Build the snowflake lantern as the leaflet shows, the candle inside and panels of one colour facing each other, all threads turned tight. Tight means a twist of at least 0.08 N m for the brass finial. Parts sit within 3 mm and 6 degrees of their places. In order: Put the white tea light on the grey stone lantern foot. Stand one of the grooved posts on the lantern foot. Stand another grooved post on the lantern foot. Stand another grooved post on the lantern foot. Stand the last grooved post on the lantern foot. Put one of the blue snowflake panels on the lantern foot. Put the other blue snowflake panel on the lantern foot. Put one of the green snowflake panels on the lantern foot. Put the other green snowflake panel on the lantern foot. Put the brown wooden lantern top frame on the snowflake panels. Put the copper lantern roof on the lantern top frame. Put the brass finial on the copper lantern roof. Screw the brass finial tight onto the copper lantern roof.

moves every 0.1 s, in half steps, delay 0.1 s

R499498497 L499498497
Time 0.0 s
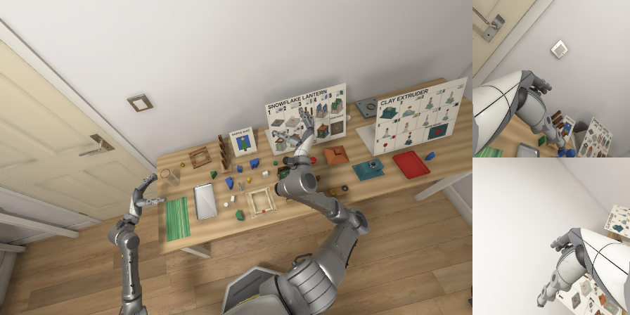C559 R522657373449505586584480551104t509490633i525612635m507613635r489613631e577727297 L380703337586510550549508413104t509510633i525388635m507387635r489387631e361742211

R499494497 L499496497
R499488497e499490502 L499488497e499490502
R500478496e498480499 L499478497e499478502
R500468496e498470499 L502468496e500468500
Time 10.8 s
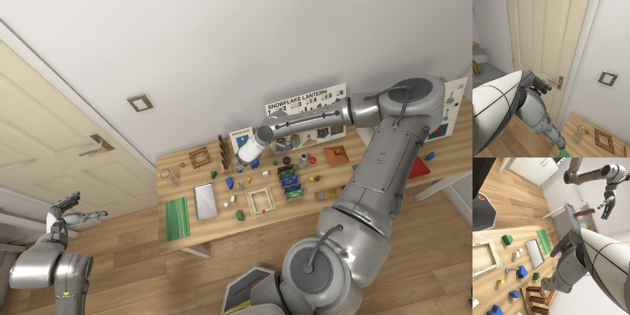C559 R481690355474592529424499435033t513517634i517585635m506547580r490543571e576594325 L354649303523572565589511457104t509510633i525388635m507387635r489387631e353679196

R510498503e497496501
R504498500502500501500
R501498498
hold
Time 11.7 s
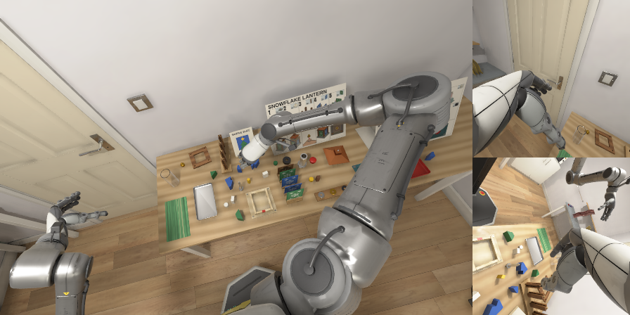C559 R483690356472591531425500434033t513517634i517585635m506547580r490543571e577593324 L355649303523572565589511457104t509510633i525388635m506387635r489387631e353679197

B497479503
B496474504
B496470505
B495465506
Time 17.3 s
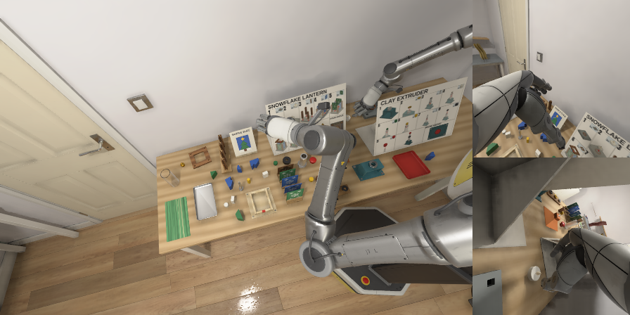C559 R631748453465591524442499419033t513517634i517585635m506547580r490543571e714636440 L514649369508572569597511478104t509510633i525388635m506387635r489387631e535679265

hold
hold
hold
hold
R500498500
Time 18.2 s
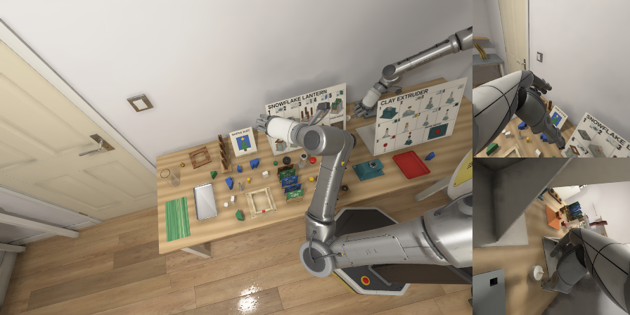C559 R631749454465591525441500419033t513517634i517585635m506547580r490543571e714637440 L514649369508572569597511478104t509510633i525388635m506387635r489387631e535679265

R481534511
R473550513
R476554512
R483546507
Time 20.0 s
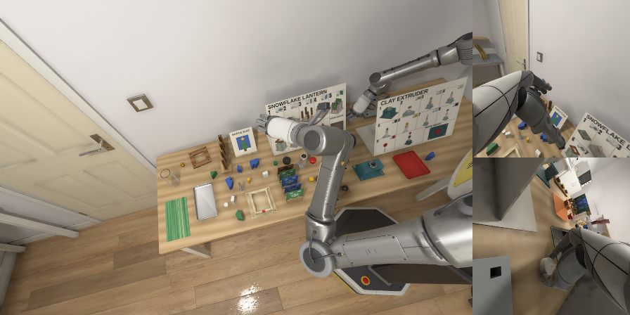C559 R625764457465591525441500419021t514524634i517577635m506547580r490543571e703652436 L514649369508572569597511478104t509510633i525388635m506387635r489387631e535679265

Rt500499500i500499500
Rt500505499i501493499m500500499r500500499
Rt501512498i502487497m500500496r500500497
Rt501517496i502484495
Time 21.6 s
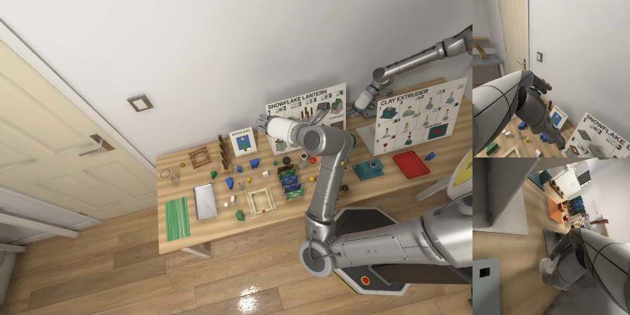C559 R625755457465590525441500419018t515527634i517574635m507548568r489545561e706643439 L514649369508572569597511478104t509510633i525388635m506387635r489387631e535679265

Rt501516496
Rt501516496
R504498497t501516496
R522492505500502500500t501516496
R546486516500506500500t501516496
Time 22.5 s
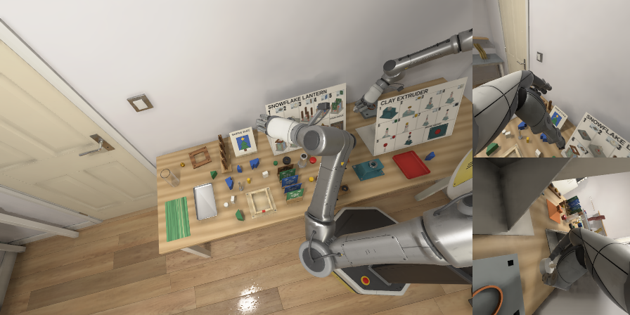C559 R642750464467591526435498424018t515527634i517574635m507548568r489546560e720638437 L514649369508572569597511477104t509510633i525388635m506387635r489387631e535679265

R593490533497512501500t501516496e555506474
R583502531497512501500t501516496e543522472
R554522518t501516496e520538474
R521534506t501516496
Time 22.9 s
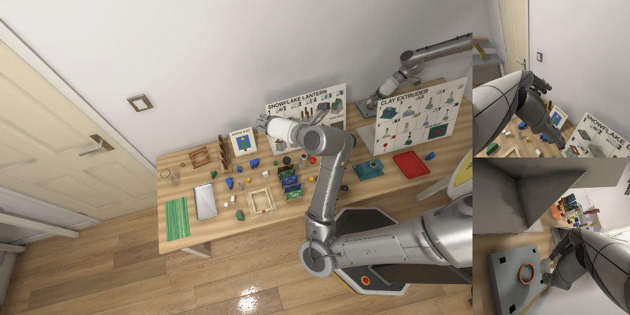C559 R660749471468591527429496429018t515527634i517574635m507548568r489546560e730641432 L514649369508572569597511478104t509510633i525388635m507387635r489387631e535679265

R504526497500502500500t501517496
R499508497t501517496
Rt501516496
Rt501516496
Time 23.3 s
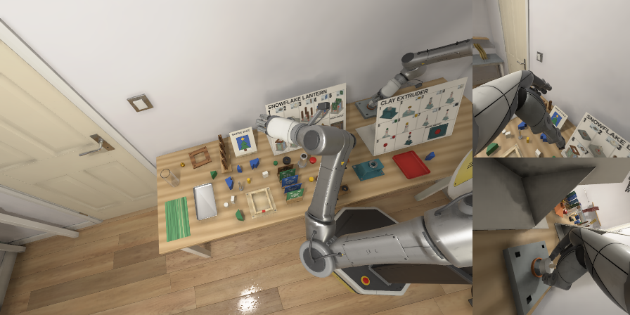C559 R661754472468591527429496430018t515527634i517574635m507548568r489546560e729644430 L513649369508572569597511478104t509510633i525388635m506387635r489387631e535679265

Rt501516496
Rt501517496
R499502497t501517496
R499510497t501516496
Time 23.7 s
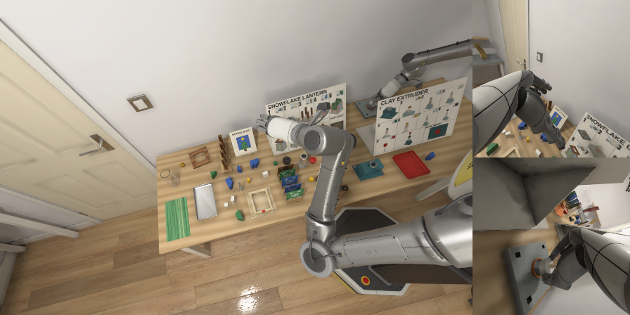C559 R661754471468591527429496430018t515527634i517574635m507548568r489546560e729644430 L514649369508572569597511478104t509510633i525388635m507387635r489387631e535679265

R501518498t501516496
R502520496t501516496
R500514496t501517496
R499504497t501517496
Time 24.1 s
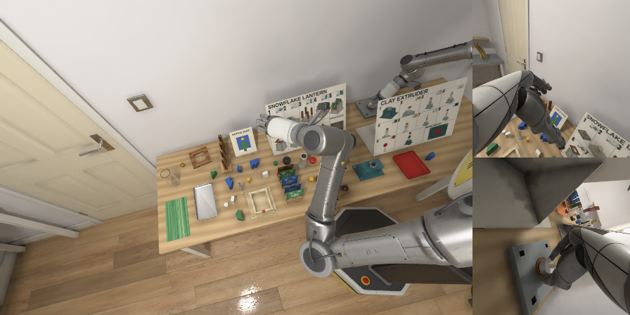C559 R662758471468591527429496430018t515527634i517574635m507548568r489546560e727648430 L514649369508572569597511478104t509510633i525388635m506387635r489387631e535679265

R499500497t501516496
Rt501516496
Rt501516496
Rt500508498i501492498
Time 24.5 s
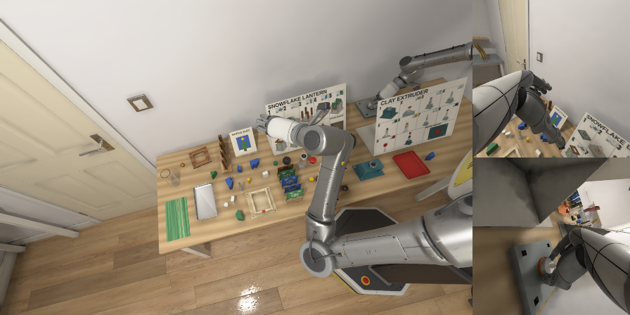C559 R661758471468591527429496430018t515527634i517574635m507548568r489546560e727649429 L514649369508572569597511478104t509510633i525388635m506387635r489387631e535679265

Rt500501500i500499500
Rt500499500i500501500
hold
Rt500499500i500501500
Ri500501500
Rt499495500i500505500m500500501
Rt499494500i500506500m500499506r500498505
Rt499496500m500498508r501497507
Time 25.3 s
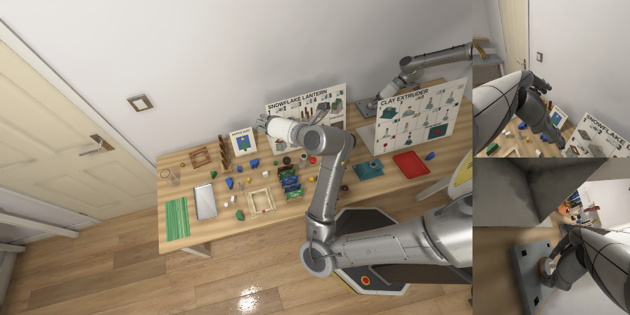C559 R661758471468591527429496430027t514521634i517580635m507548570r489546561e727649429 L514649369508572569597511478104t509510633i525388635m507387635r489387631e535679265

Ri500503500m500499508r501497507
Rm500500506r500499506
Rr500500504
hold
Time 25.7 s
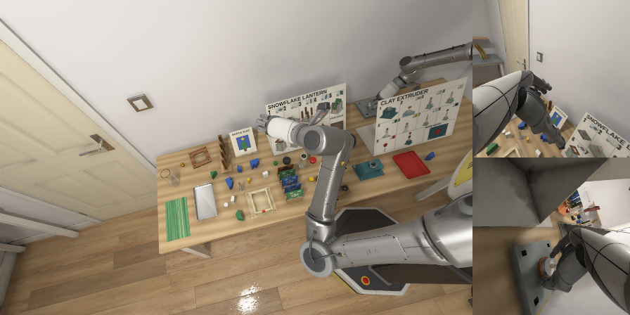C559 R661758471468591527429496430029t513519634i517583635m507547579r489543569e727649429 L514649369508572569597511478104t509510633i525388635m506387635r489387631e535679265

Rm500500501
Rr500500501
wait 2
R505472494
R507446490t500501500i499499500
R510424489t501505500i500495500e536434509
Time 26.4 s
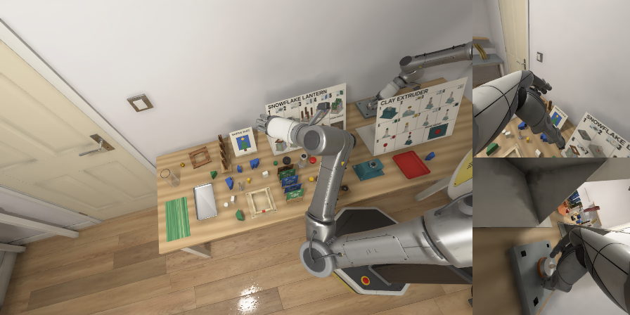C559 R662757471468591527429496430029t513519634i517583635m507547580r489543571e728647430 L514649369508572569597511478104t509510633i525388635m506387635r489387631e535679265

R509414487e536424509
R504402487i500495500e535418506
R499394488t501503500i500495500e532414503
R498390490t501503500e526412502
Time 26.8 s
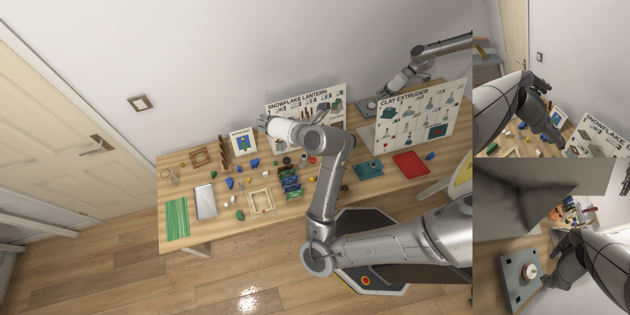C559 R663739469469591528428497430022t514524634i517578635m507547580r489543571e737631431 L514649369508572569597511478104t509510633i525388635m507387635r489387631e535679265

R499390488t501503500i500497500
R499388488t500503499i500496499r500500499
R499388488t500499500i500499500r500501500
R499390488t500501500i500499500r500501500
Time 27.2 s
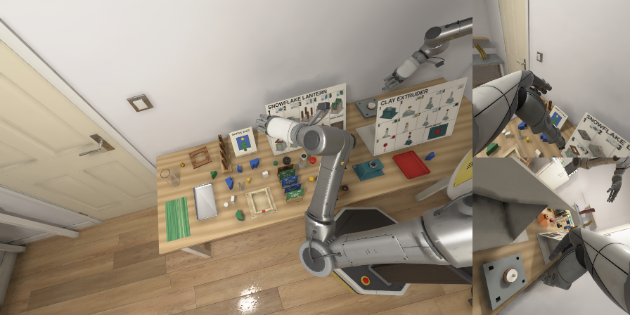C559 R663713467469591528428497430016t515527634i517573635m507547580r489543571e745607429 L514649369508572569597511477104t509510633i525388635m506387635r489387631e535679265

R499390488t500506499i500494499m500500499r500500499
R499394488t501512498i501488497m500500496r500500497
R500402491t500498500i500501500m500501501r500499500
R500420491t499495501i499506501
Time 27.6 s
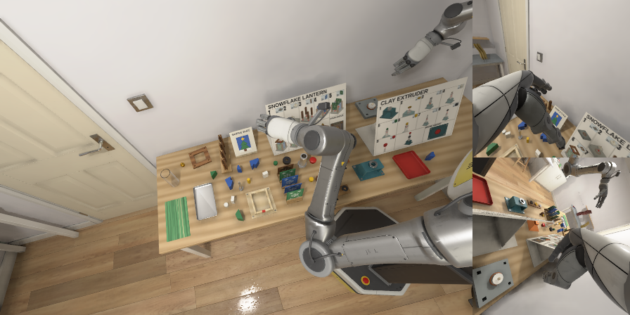C559 R663693465469591528428497430009t516532633i517568634m507547578r489544570e748595425 L514649369508572569597511478104t509510633i525388635m506387635r489387631e535679265

R499442493m500500503
R500470496
hold
hold
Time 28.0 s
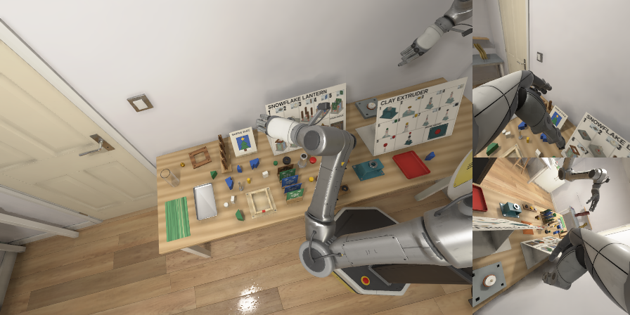C559 R663680464468591528429496430016t515528634i516573635m507547581r489543571e749587422 L514649369508572569597511478104t509510633i525388635m507387635r489387631e535679265

hold
hold
hold
R498498495
R498498495
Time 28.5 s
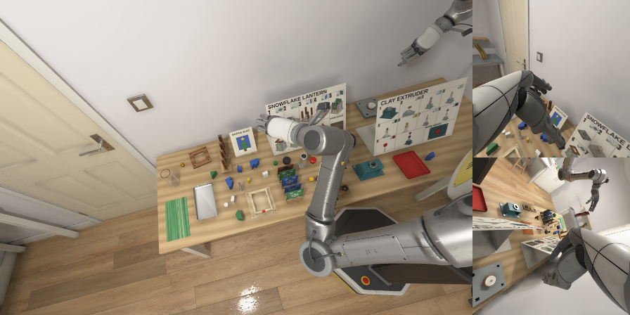C559 R663681464468591527429496430016t515527634i516573635m507547580r489543571e749587422 L514649369508572569597511478104t509510633i525388635m507387635r489387631e535679265

R500498496
hold
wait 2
B501502500
B503508500
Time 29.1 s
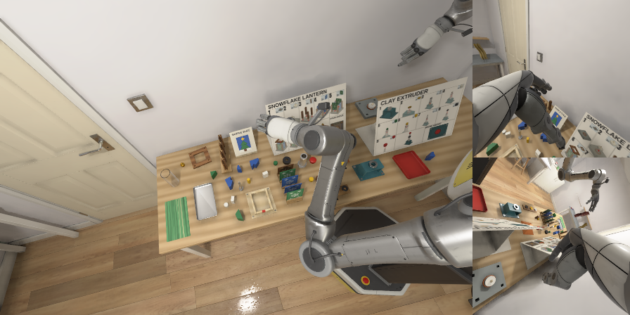C559 R663681464468591527429496430016t515527634i516573635m507547580r489543571e749587422 L514649369508572569597511478104t509510633i525388635m507387635r489387631e535679265

B505518500
B508527500
B511536501
B514544501
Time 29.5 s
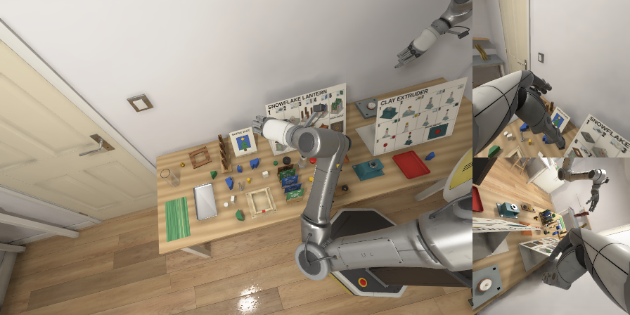C559 R658681461468591527429495430016t515527634i516573635m507547580r489543571e743587419 L508649367507573568597512478104t509510633i525388635m507387635r489387631e529679262

B516552501
B518557500
B519561500
B520565501
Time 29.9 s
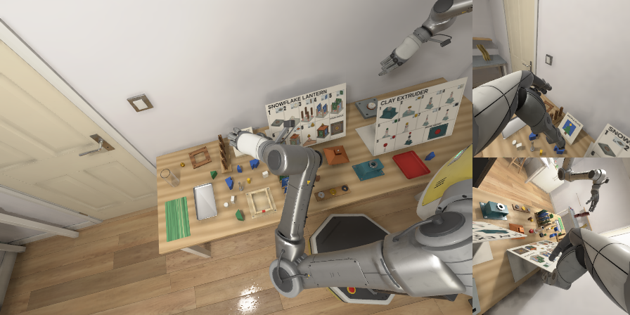C559 R633681450468591527429496430016t515527634i516573635m507547580r489543571e716587406 L484649355507572569597511478104t509510633i525388635m507387635r489387631e502679249

B521566501
B521567501
B520566501
B519564501
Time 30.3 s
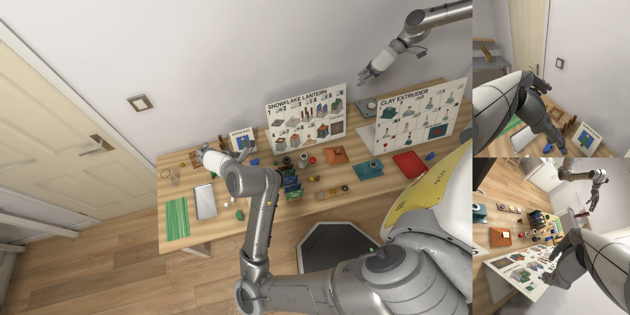C559 R606681437468591527429496430016t515527634i516573635m507547580r489543571e689587394 L457649341507572569597511478104t509510633i525388635m506387635r489387631e476679236

B519560501
B517554501
B515547501
B513541500
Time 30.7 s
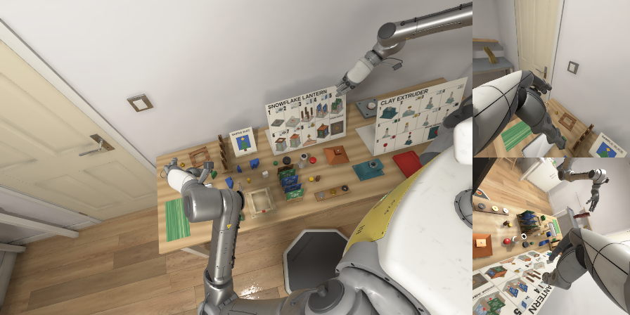C559 R582681425468591527429496430016t515527634i516573635m507547580r489543571e667587383 L433649329507572569597511478104t509510633i525388635m506387635r489387631e454679225

B510533500
B507524500
B505514501
hold
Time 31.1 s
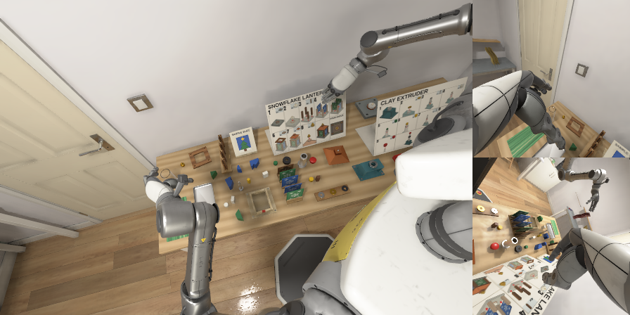C559 R570680419468591527429496430016t515527634i516573635m507547580r489543571e658587378 L422649323507572569597511478104t509510633i525388635m506387635r489387631e445679220

hold
hold
hold
hold
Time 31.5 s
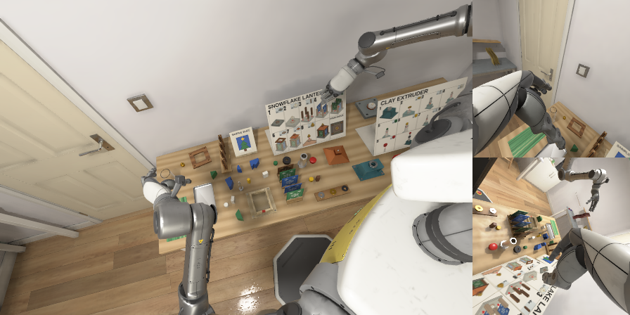C559 R570681419468591527429496429016t515527634i516573635m507547580r489543571e656587378 L421649323507572569597511478104t509510633i525388635m506387635r489387631e443679220

hold
R475504492500504500500
R453516492500508500500
R428526491501510498500
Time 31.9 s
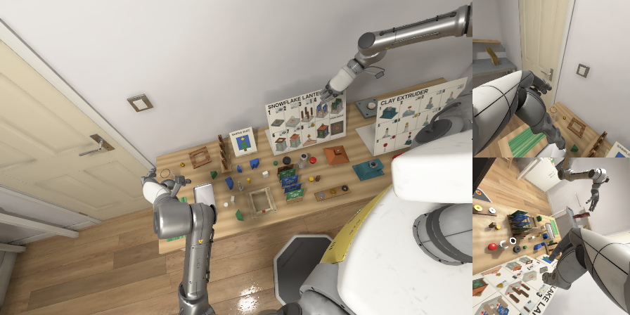C559 R568681419468591527429496430016t515527634i516573635m507547580r489543571e656588379 L421649323507572569597511478104t509510633i525388635m506387635r489387631e443679219

R410528488501512498500
R398530485501514498500
R396530484502516501500
R394528483502516501500
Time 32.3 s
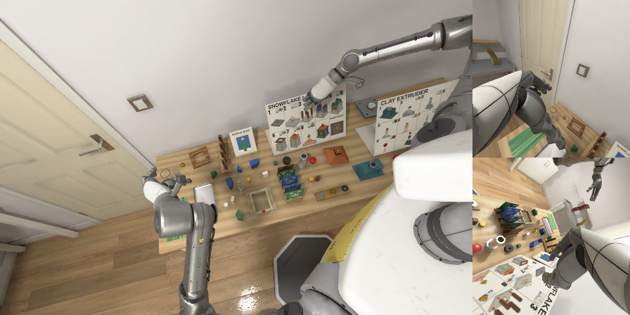C559 R548689417473592529422497438016t515527634i516573635m507547580r489543571e647602388 L421649323507572569597511478104t509510633i525388635m507387635r489387631e443679220

R397528482502516501500
R396530484502516501500
R398532485502516501500
R398532485502514501500
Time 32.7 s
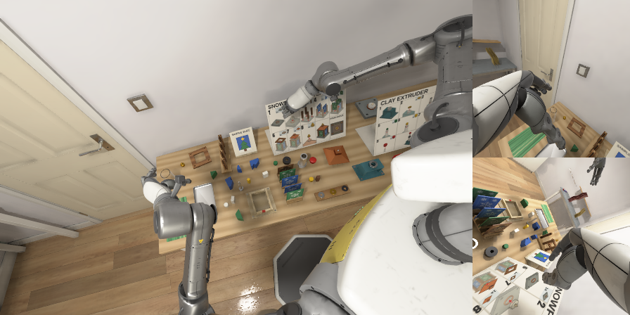C559 R528695415477592532416497446016t515527634i516573635m507547580r489543571e637612394 L421649323507572569597511478104t509510633i525388635m506387635r489387631e443679220

R398532485502514501500
R397530486502516501500
R397532486503516499500
R397532486503516499500
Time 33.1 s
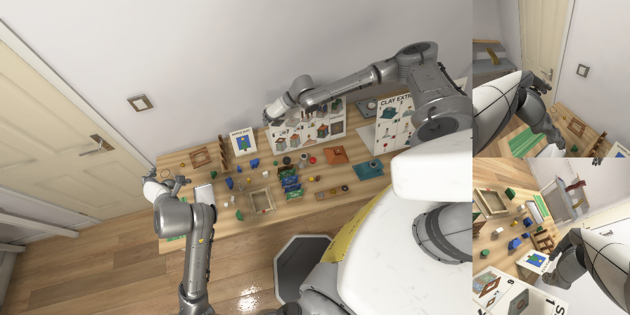C559 R507703412481592533411498455016t515527634i516573635m507547580r489543571e621631397 L421649323507572569597511478104t509510633i525388635m506387635r489387631e443679220

R398532485502516501500
R398532485502516501500
R399532487503516499500
R399532487503516499500
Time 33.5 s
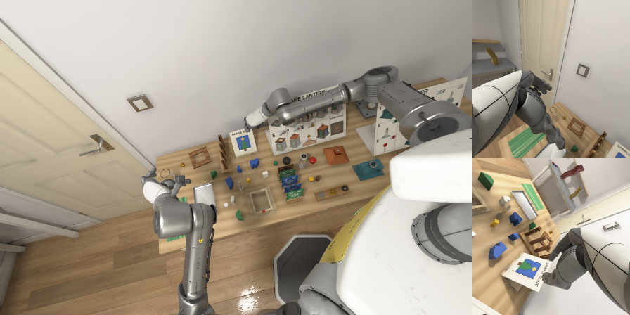C559 R482711410486593535406499466016t515527634i516573635m507547580r489543571e595651394 L421649323507572569597511479104t509510633i525388635m506387635r489387631e443679220

R397532486502516501500
R397532486502514501500
R400532486502514501500
R403530487502514501500
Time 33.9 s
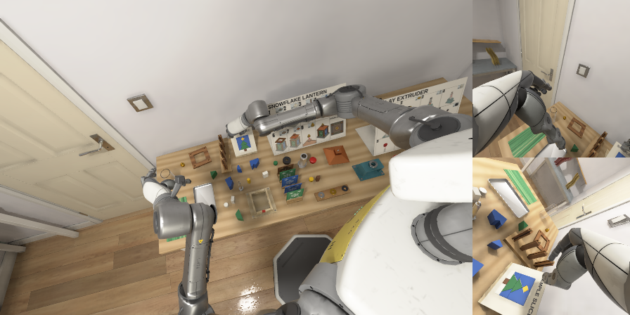C559 R463717408491593536403500476016t515527634i516573635m507547580r489543571e578658389 L421649323507572569597511479104t509510633i525388635m507387635r489387631e443679220

R411528489503514499500
R430522492503512499500
R450514493502508501500
R478506495
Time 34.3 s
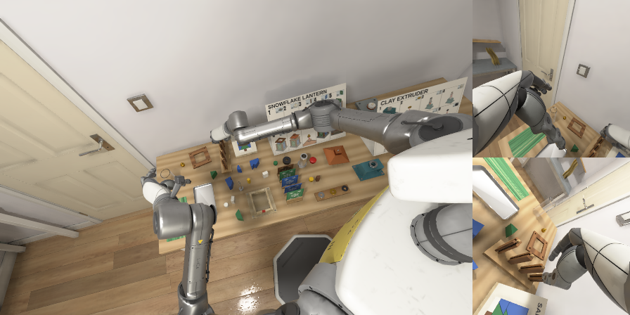C559 R444724405495593537401501485016t515527634i516573635m507547580r489543571e557661379 L420649323507572569597511479104t509510633i525388635m506387635r489387631e443679220

R496500498502502501500
hold
hold
hold
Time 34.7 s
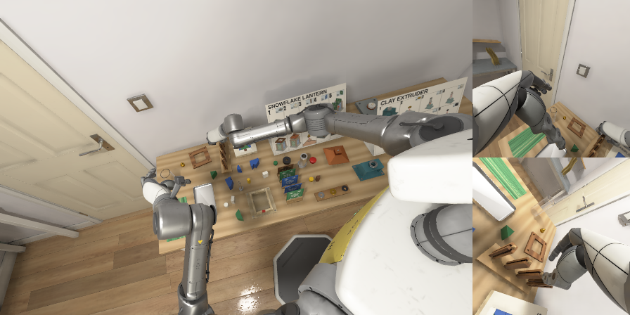C559 R441725405496593538401501487016t515527634i516573635m507547580r489543571e553662376 L421649323507572569597511478104t509510633i525388635m507387635r489387631e444679219

hold
R504498502
R503498504
hold
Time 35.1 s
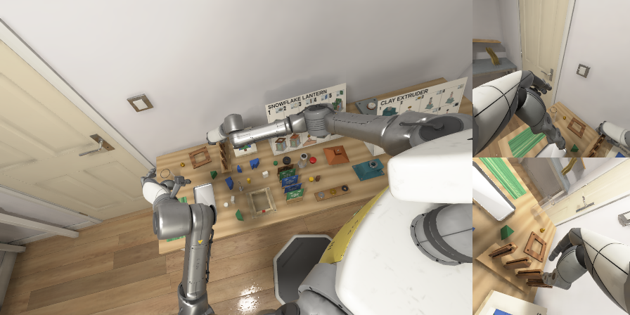C559 R441725405496592538401501487016t515527634i516573635m507547580r489543571e553662376 L421649323507572569597511478104t509510633i525388635m507387635r489387631e444679219

hold
hold
R504518509
R504538518499498502500
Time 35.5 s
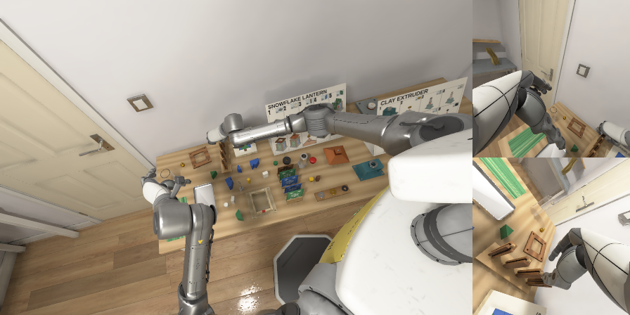C559 R441725406496592538401501487016t515527634i516573635m507547580r489543571e553661376 L421649323507572569597511478104t509510633i525388635m506387635r489387631e444679219

R503552521
R502554523
R501546516500500500500
R503532508
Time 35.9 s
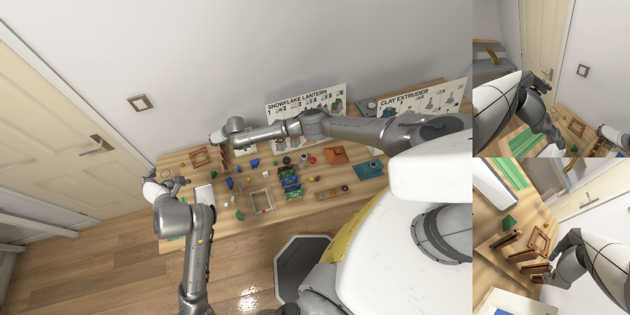C559 R440738411495593537401500486016t515527634i516573635m507547580r489543571e547663371 L421649323507572569597511478104t509510633i525388635m506387635r489387631e443679220

R504516502
hold
hold
Rt500501500
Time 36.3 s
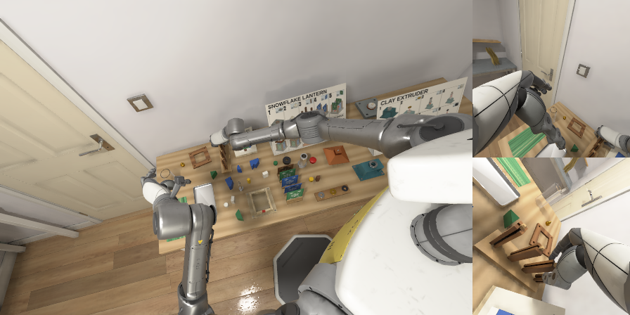C559 R440740411495593537401500486016t515527634i516573635m507547580r489543571e546663370 L421649323507572569597511478104t509510633i525388635m506387635r489387631e444679219

Rt501505500i500496500
hold
hold
Rt500503500i500496500
Ri500496500
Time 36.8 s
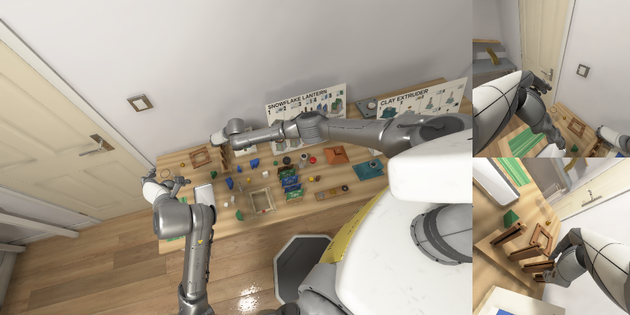C559 R440740411495593537401500486010t516532634i517570635m507547580r489543571e546663370 L421649323507572569597511478104t509510633i525388635m507387635r489387631e444679219

Rt500503500i500496500
Rt500503500i500496500
Rt500503500i500496500
Ri501496499
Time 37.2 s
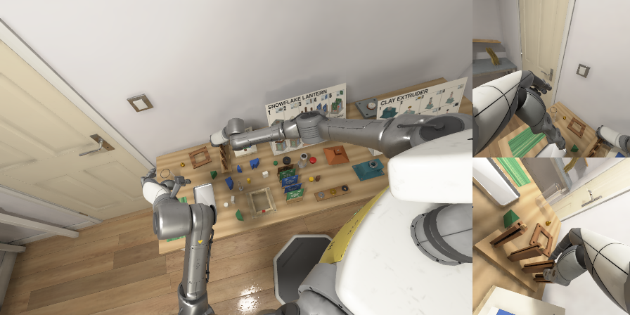C559 R440740411495593537401500486006t516534634i517566636m507547580r489543571e546663370 L421649323507572569597511478104t509510633i525388635m506387635r489387631e444679219

Rt501511497i502489496m500500497r500501498
Rt502519493i503482493r500500497
Rt502521492i503482492m500500496r500500497
Rt502521493i503481493m500500497r500500497
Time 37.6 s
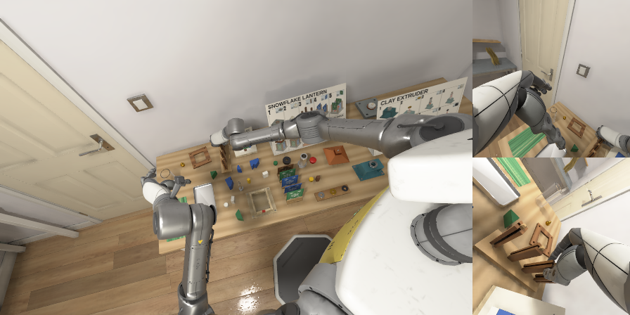C559 R440740412495593537401500486003t516536634i517564635m507547578r489543569e546663370 L421649323507572569597511478104t509510633i525388635m506387635r489387631e444679219

Rt502520493m500500497r500500497
Rt502520493m500500497r500500497
Rt502520493m500500497r500501497
Rt502520493m500500497r500501497
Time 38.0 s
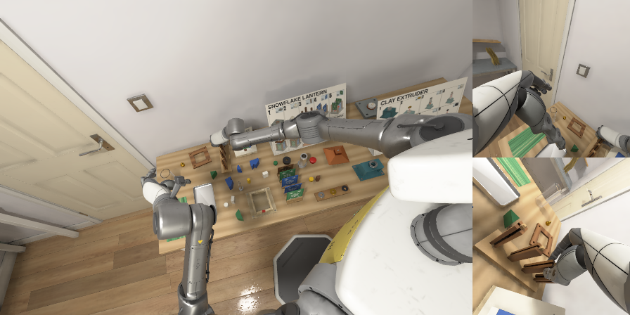C559 R440740411495593537401500486003t516536634i517564635m507547574r489544565e546663370 L421649323507572569597511478104t509510633i525388635m506387635r489387631e444679219

Rt502520493m500500497r500501497
R506496496t502520493m500500497r500501497
Rt502520493m500500497
Rt502520493m500501497r500501499
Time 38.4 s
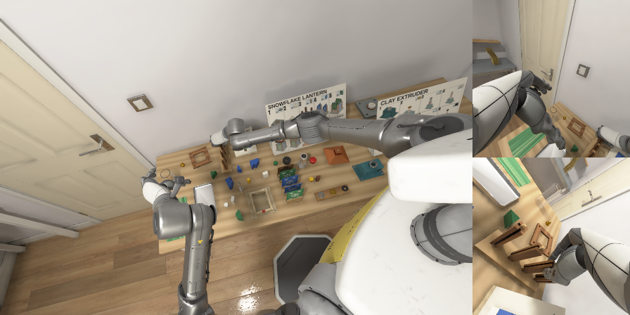C559 R441740411495593537401500486003t516536634i517564635m507547570r489545561e546663370 L421649323507572569597511478104t509510633i525388635m506387635r489387631e444679219

Rt502520493r500501499
Rt502520493
Rt502520493
R504486497t502520493
R505468498t502520493
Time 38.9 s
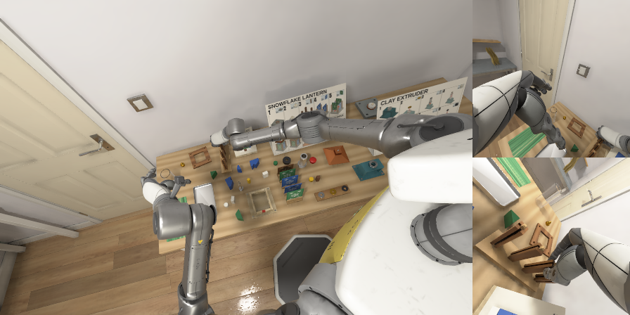C559 R441739411495593537401500486004t516536634i517564635m507548568r489546560e547663371 L421649323507572569597511478104t509510633i525388635m506387635r489387631e444679219

R513448496500496500500t502520493e527480536
R530430488500492500500t502520493
R547418481500486500500t502520493
R562412475498482499500t502520493
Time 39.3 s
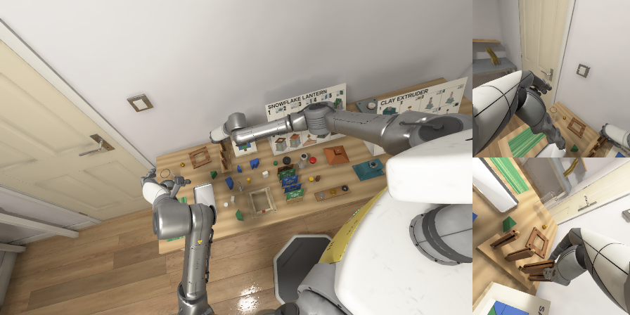C559 R444728410493592538402500482004t516536634i517564635m507548568r489546560e554661377 L420649323507572569597511478104t509510633i525388635m506387635r489387631e443679220

R568410471498478499500t502520493
R572412469498478499500t502520493
R574416468498476499500t502520493
R578420465496474498500t502520493
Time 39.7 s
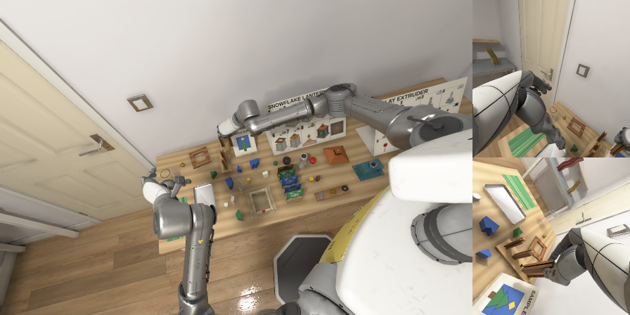C559 R458709403487592537405500467004t516536634i517564635m507548568r489546560e573654390 L421649323507572569597511478104t509510633i525388635m506387635r489387631e443679219

R583426463497474496500t502520493
R589432462497472496500t502520493
R590440460496470498500t502520493
R591446461496470498500t502520493e576426522
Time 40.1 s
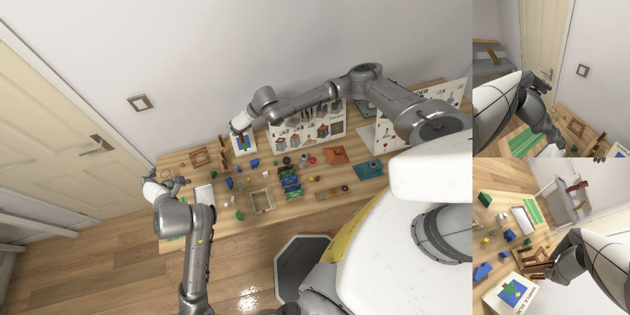C559 R475694396481592533414500449004t516536634i517564635m507548568r489546560e591642398 L421649323507572569597511478104t509510633i525388635m506387635r489387631e443679219

R581458464498474499500t502520493
R564470471499480497500t502520493
R538482481497486496500t502520493
R515492492t502520493
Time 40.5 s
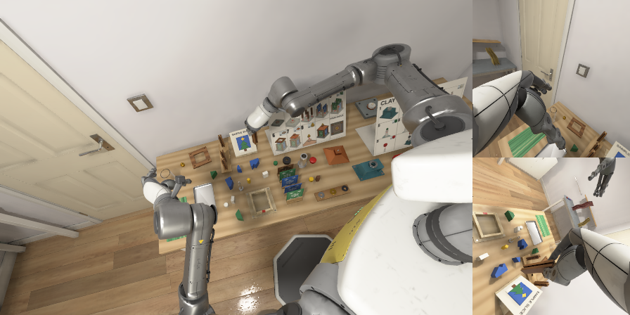C559 R491686389476592529424501435004t516536634i517564635m507548568r489546560e607628401 L421649323507572569597511478104t509510633i525388635m506387635r489387631e444679219

Rt502520493
R501498498t502520493
Rt502520493
Rt502520493 B500498499
